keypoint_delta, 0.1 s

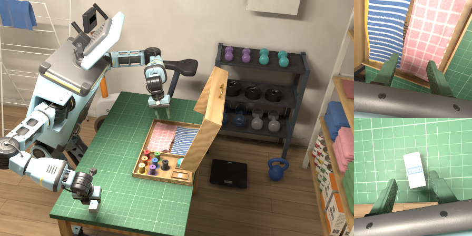R -318 1211 1087, 2 91 42, 100 -1 -2, 57. L -22 1125 1619, 25 97 -3, -95 25 16, 50. Base. Camera 1280, 3 57 82, 100 -4 0

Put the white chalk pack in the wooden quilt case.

R501505502504500500495500500 L500500500 B500500500
